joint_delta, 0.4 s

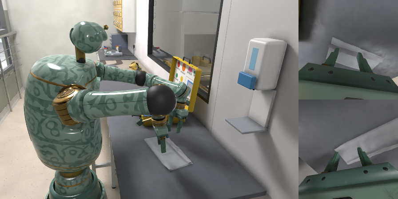R joints 118 32 -122 122 -117 74 -112, 432 -129 92, 14 0 -99, -2 100 0, 56. L joints 88 12 -82 71 123 -113 -60, 536 37 84, -14 -6 -99, 43 -90 0, 56. Torso joints 275. Base. Camera 223 -944 663, 16 91 -38, 99 -16 3

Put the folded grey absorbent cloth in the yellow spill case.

R470447503483473480503500 L484436503431469505443500
